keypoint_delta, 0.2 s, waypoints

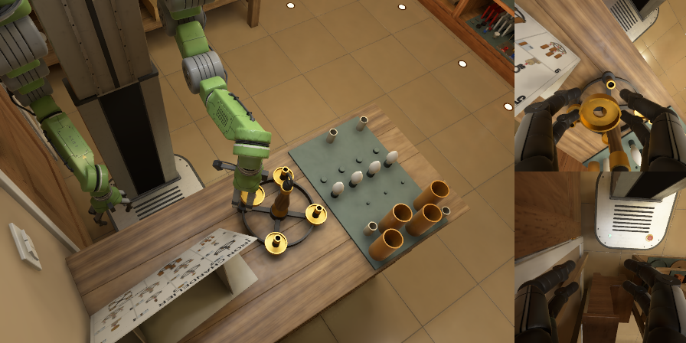R -387 1327 540, 0 100 0, 80 0 60, 70, tips 18 -43 147, 18 43 147, -18 43 147, -18 -43 147. L 52 1002 477, 1 100 0, 21 0 98, 55, tips 18 35 146, 18 -35 147, -18 -38 147, -18 38 146. Base. Camera 2029, 7 88 48, 100 -8 0

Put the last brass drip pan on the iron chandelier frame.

R501500500496500497504500503t500500500i500500500m500500500r500500500 L488543521500499506498500497t500500500i500500500m500519497r500481497 B500500500
